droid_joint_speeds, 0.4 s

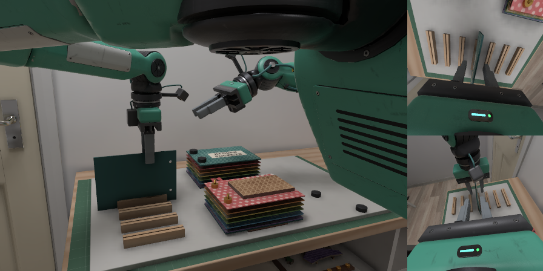R joints 68 26 -77 99 -79 38 -33, 559 119 1080, -1 89 -45, 100 0 -1, 24. L joints 85 50 -97 107 83 -80 -33, 558 250 980, 1 0 -100, -100 0 -1, 40. Torso joints 719. Base. Camera -116 355 1211, 91 -33 -26, -34 -94 2

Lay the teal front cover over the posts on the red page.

[0.00, 0.00, 0.00, 0.00, 0.00, 0.00, 0.00, 0.78, -0.02, 0.00, 0.00, -0.01, -0.01, 0.01, 0.00, 1.00, 0.000, 0.000, 0.000, 0.000]
